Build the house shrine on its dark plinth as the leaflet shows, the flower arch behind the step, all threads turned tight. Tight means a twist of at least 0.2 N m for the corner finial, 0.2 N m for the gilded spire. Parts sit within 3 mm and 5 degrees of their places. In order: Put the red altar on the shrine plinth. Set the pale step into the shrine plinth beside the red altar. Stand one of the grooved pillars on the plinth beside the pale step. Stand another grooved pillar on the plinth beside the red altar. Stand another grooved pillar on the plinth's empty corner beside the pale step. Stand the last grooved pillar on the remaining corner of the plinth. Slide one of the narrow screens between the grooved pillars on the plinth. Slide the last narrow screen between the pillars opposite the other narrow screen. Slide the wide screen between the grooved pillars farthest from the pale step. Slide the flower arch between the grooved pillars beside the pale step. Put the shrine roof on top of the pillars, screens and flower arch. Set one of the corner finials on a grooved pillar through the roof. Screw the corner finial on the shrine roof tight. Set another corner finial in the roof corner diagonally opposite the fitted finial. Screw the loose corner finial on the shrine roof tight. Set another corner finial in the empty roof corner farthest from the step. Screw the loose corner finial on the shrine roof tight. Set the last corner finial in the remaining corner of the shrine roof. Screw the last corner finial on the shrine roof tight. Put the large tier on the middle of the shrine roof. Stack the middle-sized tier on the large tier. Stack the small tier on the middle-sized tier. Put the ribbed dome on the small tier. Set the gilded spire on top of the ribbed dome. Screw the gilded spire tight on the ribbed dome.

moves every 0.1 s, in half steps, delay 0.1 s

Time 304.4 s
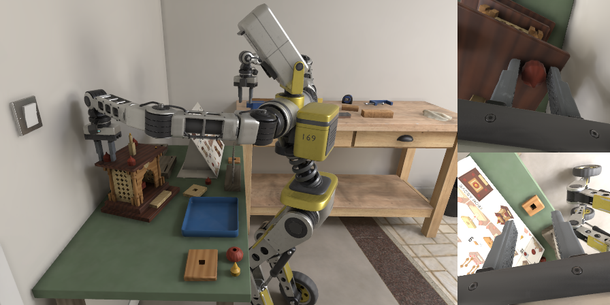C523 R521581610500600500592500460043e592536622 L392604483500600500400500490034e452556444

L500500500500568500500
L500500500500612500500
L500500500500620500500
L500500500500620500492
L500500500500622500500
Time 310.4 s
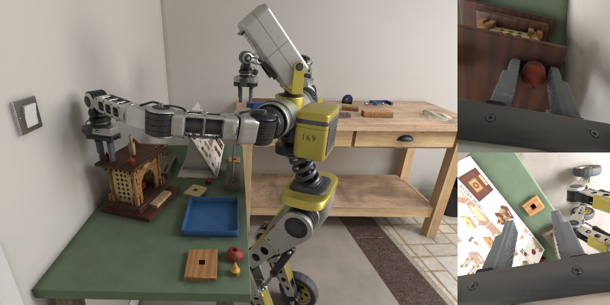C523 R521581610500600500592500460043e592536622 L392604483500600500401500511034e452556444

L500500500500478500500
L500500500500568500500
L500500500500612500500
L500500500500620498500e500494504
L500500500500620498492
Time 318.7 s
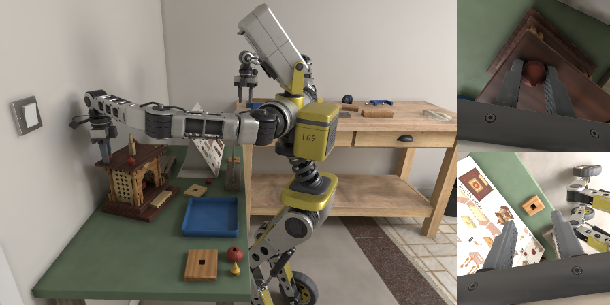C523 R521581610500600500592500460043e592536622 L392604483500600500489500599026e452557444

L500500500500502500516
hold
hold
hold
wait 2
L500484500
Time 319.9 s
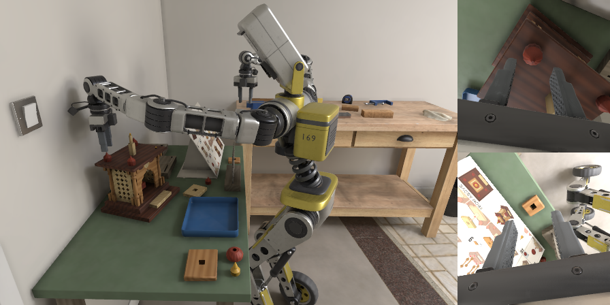C523 R521581610500600500592500460043e592536622 L394590484500600501492499600042e453551445

L589446553498536498500e512474481
L602484561498540500500e511486473
L608518561500542500500e505506472
L608538561500542498500
L604554561500540498500
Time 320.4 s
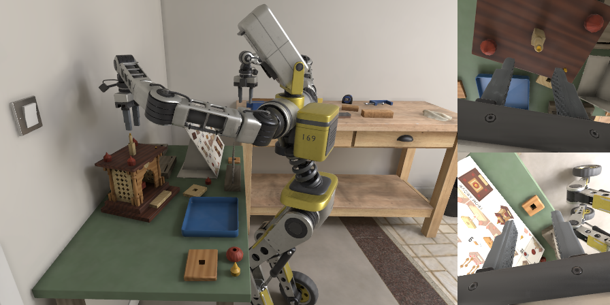C523 R521581610500600500592500460043e592536622 L420579499499600500528500596046e455547440

L600562560500540498500
L599568558502538498500
L599570558502538498500
L595574558500538498500e488520535
L591580555500536498500e489518545
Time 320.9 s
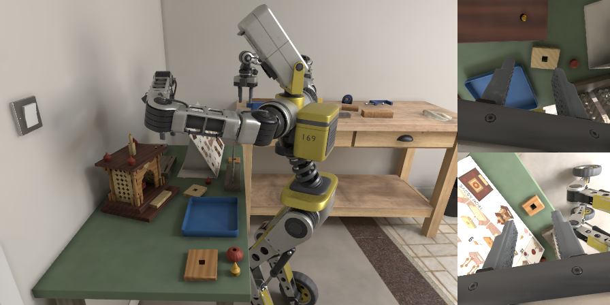C523 R521581610500600500592500460043e592536622 L447596514499600500560501580046e453552445

L587586551500534498500
L586588549500532498500
L584588549502532498500
L580590546502530498500
L563596537500524500500
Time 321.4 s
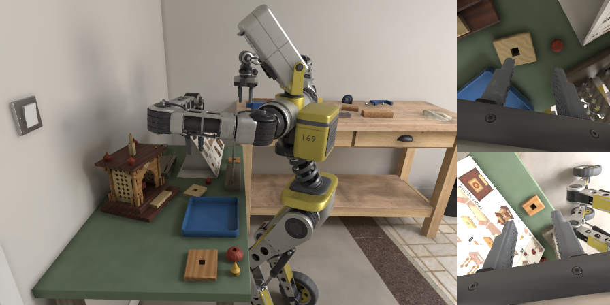C523 R521581610500600500592500460043e592537622 L468617527500600500580500560046e451559457

L542600524500516500500
L521580512502508500500
L506552503
L500524500
hold
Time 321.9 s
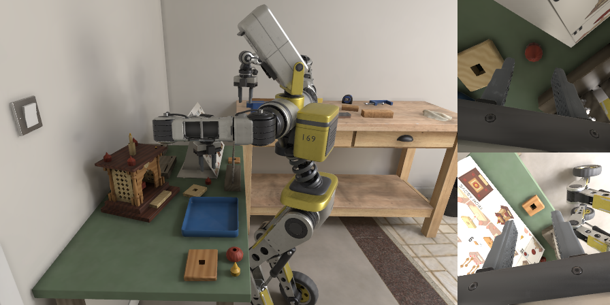C523 R521581610500600500592500460043e592537622 L477639533500600500587500549046e451570467

hold
hold
hold
L500514498
L500530498
L500550500
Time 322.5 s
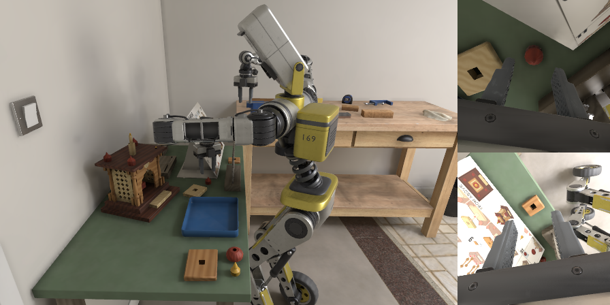C523 R521581610500600500592500460043e592537622 L477642532500600500587500549046e451571467

L502560500
L502554498
L500538500
L500518500
L500506500
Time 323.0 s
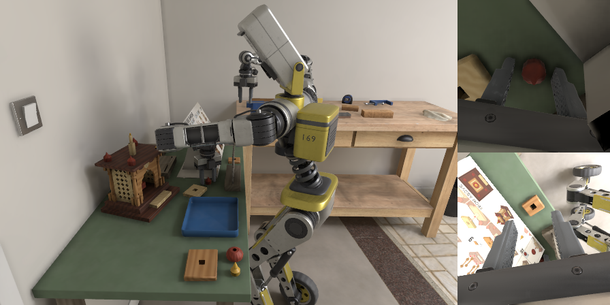C523 R521581610500600500592500460043e592537622 L478654532500600500587500549046e452579468

hold
hold
L500498500500500500460
L500498500500500500460
L500500500500500500460
L500500500500500500490
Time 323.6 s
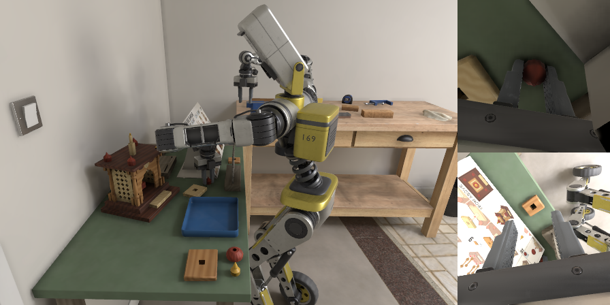C523 R521581610500600500592500460043e592537622 L478654532500600500587500549025e452578468

L500500500500500500490
L500500500500500500490
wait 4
L500484500
L500462500
L500428502e494454497
L498402500498496500500
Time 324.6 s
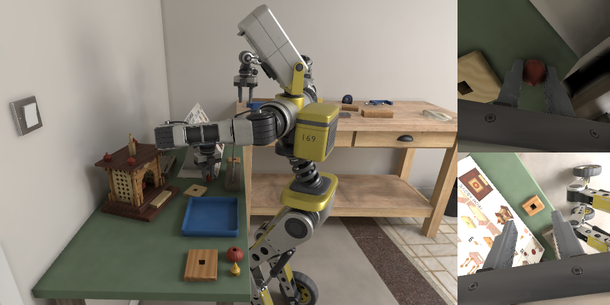C523 R521581610500600500592500460043e592536622 L478646532500600500587500549026e452574467

L492388497498478498500
L486394495500456498500
L481416492500432500500
L475442489498412500500
L471458487498404500500
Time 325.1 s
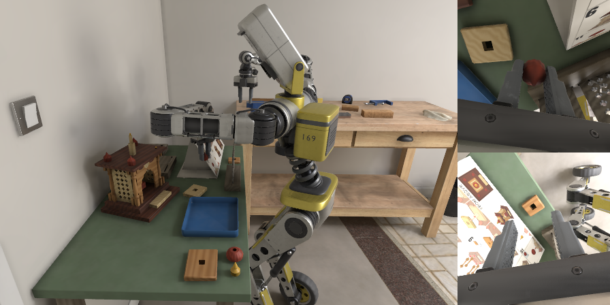C523 R521581610500600500592500460043e592536622 L474622531500600500554500584025e451561463

L469462489500402500500e500476476
L469466489500402500500e502474480
L471470489500402500500
L471474487500402500500
L471474487500402502500
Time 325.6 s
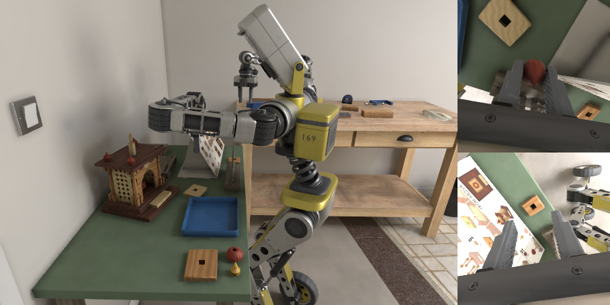C523 R521581610500600500592500460043e592536622 L466613528500600500476500597025e451557458

L471472489500402502500
L469474489500402500500
L469474489500402500500e504482484
L471474487500402500500e505476486
L471474489500402502500
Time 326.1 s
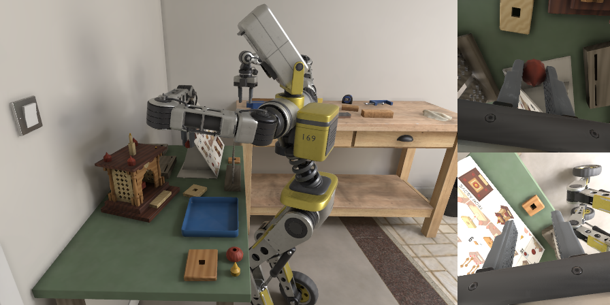C523 R521581610500600500592500460043e592536622 L457605524500600500405500531025e452551452

L471474489500402500500
L471474487500402500500
L471474487500402500500
L471476489500402502500
L471478489500402502500e507478493
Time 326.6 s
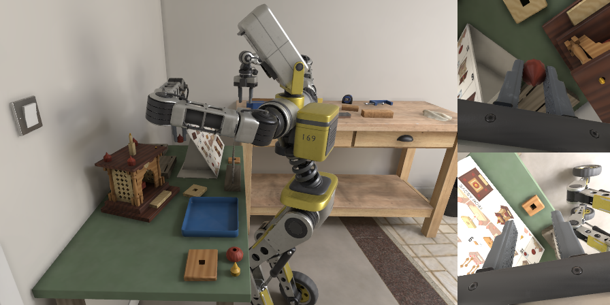C523 R521581610500600500592500460043e592536622 L450599521500600500417500444025e453548449

L471482489500402500500
L471484487500402500500
L469486487500402500500
L471484489500402500500
L471484489500402500500
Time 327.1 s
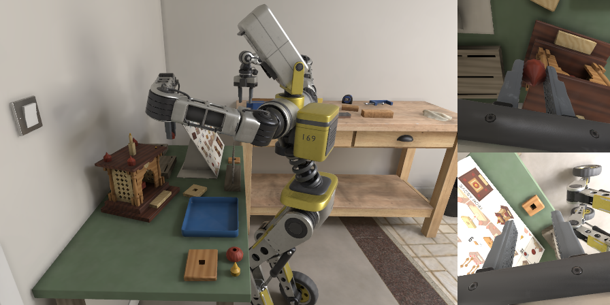C523 R521581610500600500592500460043e592536622 L442595518500600500485500401025e454545447

L471486489500402500500e507482495
L471486487500402500500
L471484489500402502500
L471486489498402502500
L471488489500402500500
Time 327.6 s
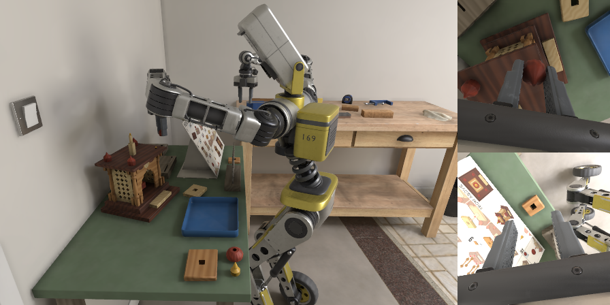C523 R521581610500600500592500460043e592536622 L434590515500600500575500434025e456540447

L471488489500406500500
L475492489500416500500
L485510492500444500500
L492524495500472500500
L496520498500488500500
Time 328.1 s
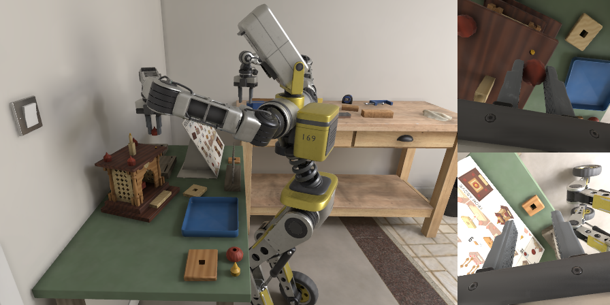C523 R521581610500600500592500460043e592536622 L429590513500600500599500489025e456540447

hold
hold
L502512500
L500526500
L500540500
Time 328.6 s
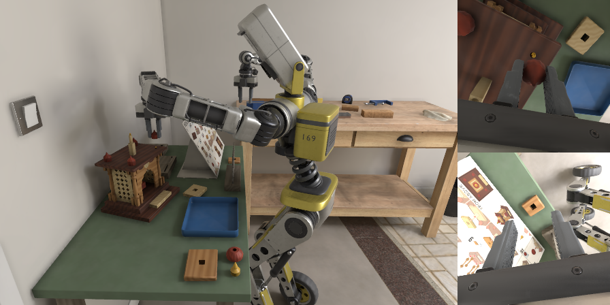C523 R521581610500600500592500460043e592536622 L428594513500600500600500492026e455542446

L500546502
L502540502e498506502
L500528500e498506500
L500514500e498504500
hold
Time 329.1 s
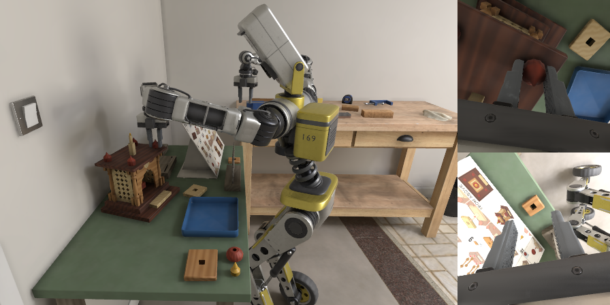C523 R521581610500600500592500460043e592536622 L428603513500600500600500492026e455544446

hold
hold
L500506500500550500504
L500506500500598500500
L500506500498618500500
L500506500498622500500
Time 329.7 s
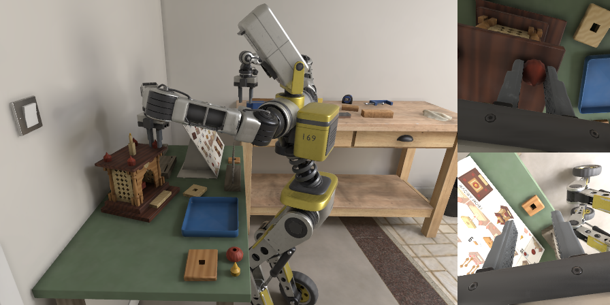C523 R521581610500600500592500460043e592536622 L428603513500600500586500449026e454546446

L500506500500622498500
L502506500500622498500e498508500
L502506500500622500500
L502506500500622500500
L502506500498622498500
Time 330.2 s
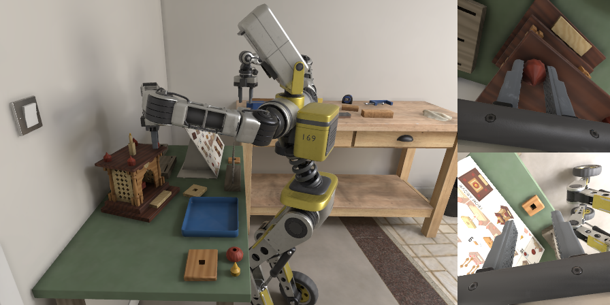C523 R521581610500600500592500460043e592536622 L428603513499600500503500400026e454548445

L502506500498622498500
L502506500500622500500e498508500
L502506498500622500500
L500506498500622498500
L500506500498624498500
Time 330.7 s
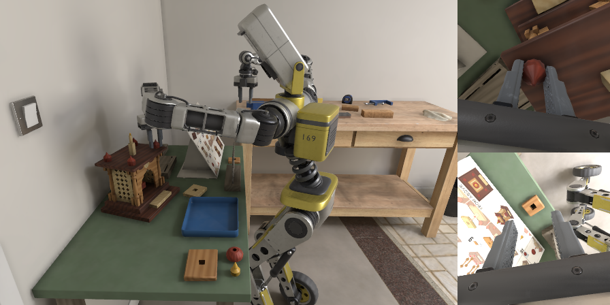C523 R521581610500600500592500460043e592536622 L429603513499600501407500463026e453551445

L500506500498622500500e498506504
L500506498500622500500
L500506498500622498500
L500506498498622500500
L500506500498622500500
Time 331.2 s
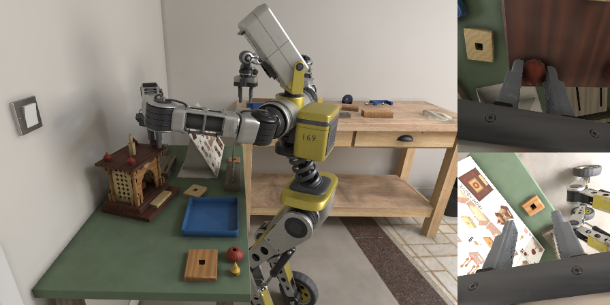C523 R521581610500600500592500460043e592536622 L428603513500600501426499567026e453553445

L500506500500622498500e500502500
L500506498500622498500
L500506498498622500500
L500506500498622500500
L500506500500614500500
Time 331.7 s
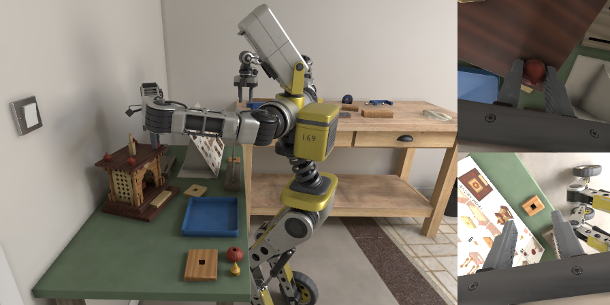C523 R521581610500600500592500460043e592536622 L428603513500600500517500598026e453554445

L500506500500572500500
L500506500498528500500
hold
hold
L500506500500452498510
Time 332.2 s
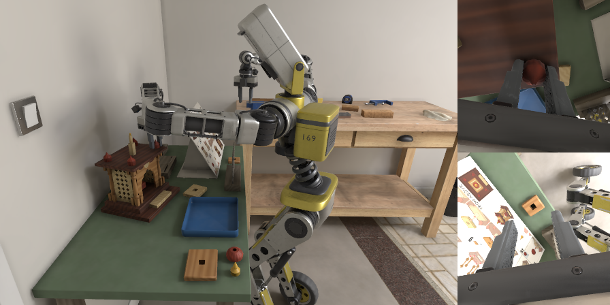C523 R521581610500600500592500460043e592536622 L428603513500600500566500575026e452555445

L500506500500402498508e502490498
L500504500500380500500
L500496500500380502500
L500498500500380500500
L498500500500378500500
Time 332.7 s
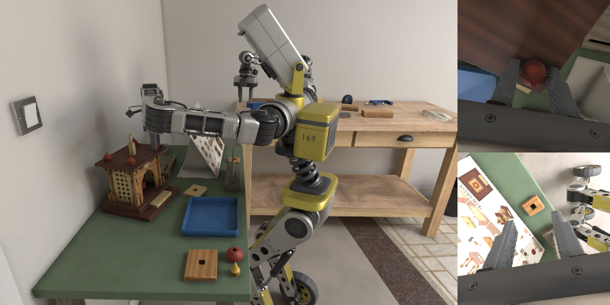C523 R521581610500600500592500460043e592536622 L429603513500600500482500598034e453553445

L500500500500378500500
L500498500500380500500e502490500
L500500500500380500500
L500500500500380500500
L500500500500380500500
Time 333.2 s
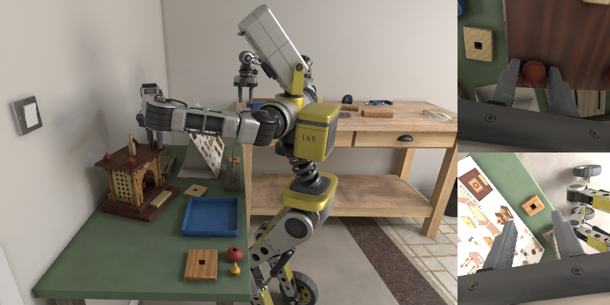C523 R521581610500600500592500460043e592537622 L428603513500600500403500526034e453552445

L500500500500380500500e502488500
L500500500500380500500
L500498500500380502500
L500500500500380502500
L500500500500380500500
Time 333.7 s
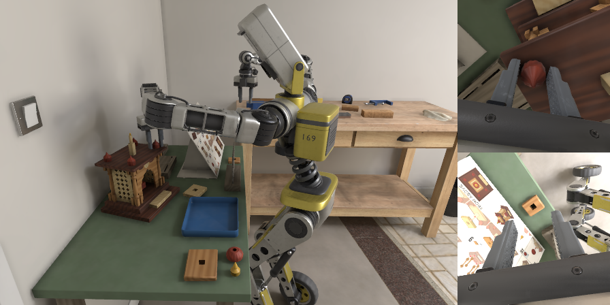C523 R521581610500600500592500460043e592536622 L428603513500600500434500425034e453549445

L500500500500380500500e502490502
L500500500500378500500
L502498500500378500500
L500500500500380500500e504486502
L500500500500380500500
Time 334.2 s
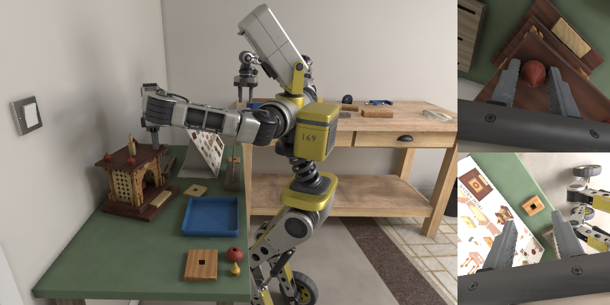C523 R521581610500600500592500460043e592536622 L429603513500600500528500404034e454548445

L500500500500380500500
L500500500500380500500
L500500500500396500487
L500500500500478500500
L500500500500568500500
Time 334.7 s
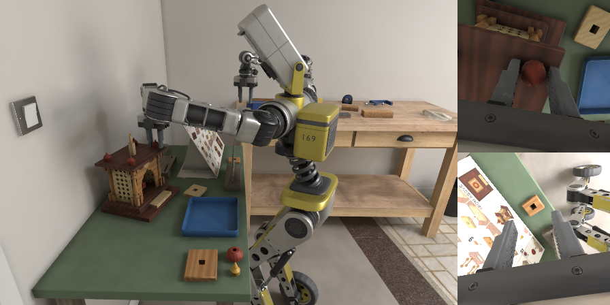C523 R521581610500600500592500460043e592537622 L428603513500600500598500481025e454545446

L500500500500612500500e498506500
L500500500500620500493
L500500500500622500504
L500500500500622500500
L500500500500620500500
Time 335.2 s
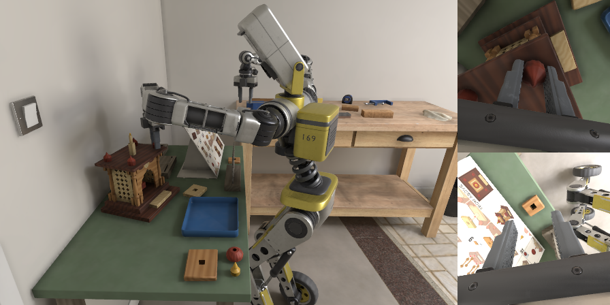C523 R521581610500600500592500460043e592536622 L428603513500600500545500411026e454547445

L500500500500620500500e498506502
L500500500500620500500
L500500500500620500500
L500500500500620500500
L500500500500622500500e500502498
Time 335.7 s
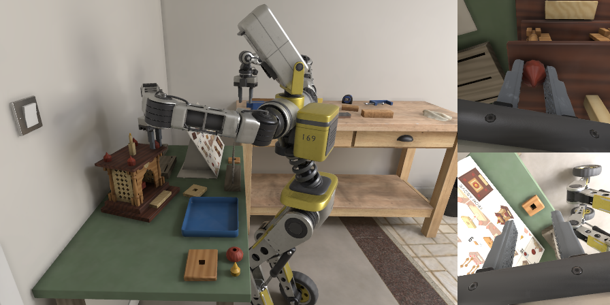C523 R521581610500600500592500460043e592536622 L428603513500600500431500427026e453550445

L500500500500622500500
L500500500498620500500
L500500500498620500500
L500500500500620500500
L500500500500620498500
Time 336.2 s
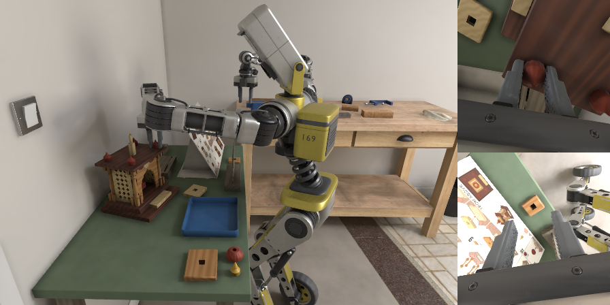C523 R521581610500600500592500460043e592537622 L428603513500600500402500519026e453552445

L500500500500620498500e500500500
L502500500500622500500
L502500500500622500500
L500500500498620500500
L500500500498620500500
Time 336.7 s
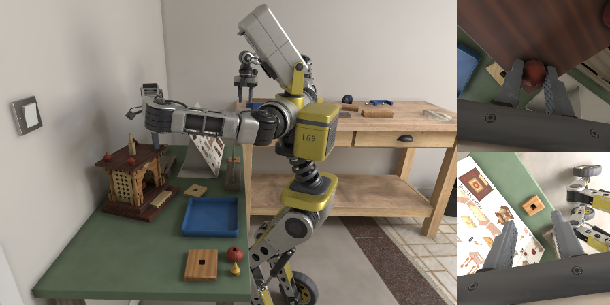C523 R521581610500600500592500460043e592536622 L428603513500600501485499599026e453554445

L500500500500620498500
L500500500500612498500
L500500500500572500500
hold
L502500500500504500500
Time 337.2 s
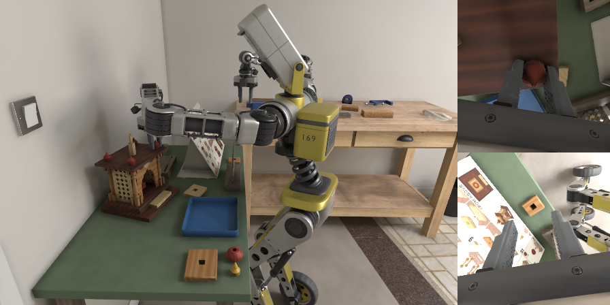C523 R521581610500600500592500460043e592536622 L428603513500600500566500575026e452555445

hold
L500500500500492500510
L500500500500450500508e502488498
L500500500500406500500
L500500500500384500500
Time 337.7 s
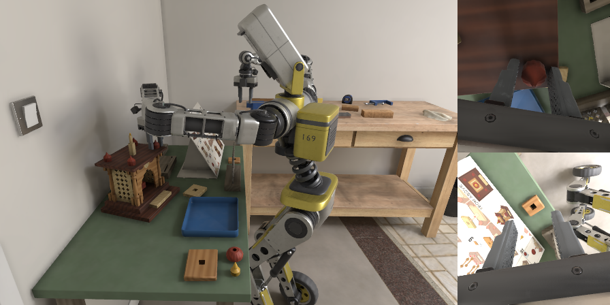C523 R521581610500600500592500460043e592536622 L428603513500600500546500589034e453554445

L500500500500380500500
L500500500500380500500
L500500500500380500500
L500500500500380500500e502490500
L500500500500380500500
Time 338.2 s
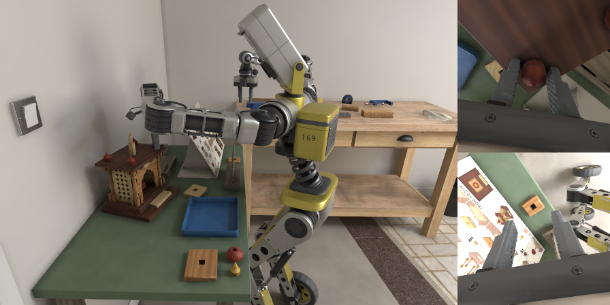C523 R521581610500600500592500460043e592536622 L428603513500600500441500581034e453553445

L500500500500380500500
L500500500500378500500
L500500500500378502500e502488500
L500500500500380502500
L500500500500380500500
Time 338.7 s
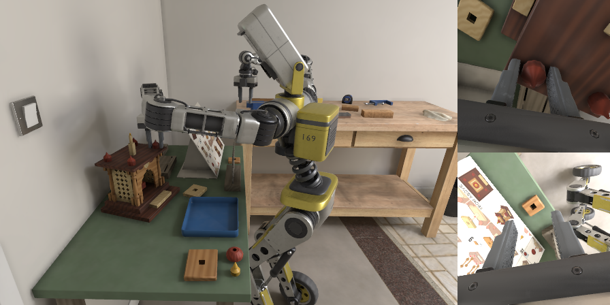C523 R521581610500600500592500460043e592536622 L428603513500600500402499482034e453550445

L500500500500380500500
L500500500500380500500
L500500500500380500500e504486498
L500500500500380500500
L500498500500380500500
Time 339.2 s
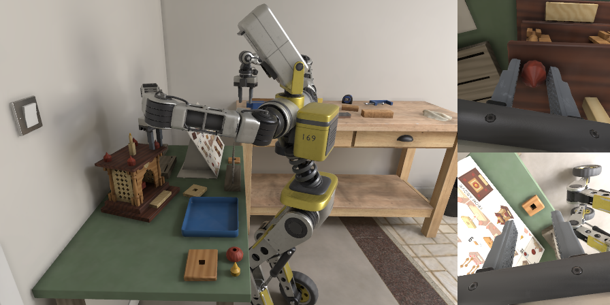C523 R521581610500600500592500460043e592536622 L428603513500600500462500407034e453549445

L500500500500380502500
L500500500500378502500
L500500500500378500500
L500500500500380500500e504486502
L500500500500380500500
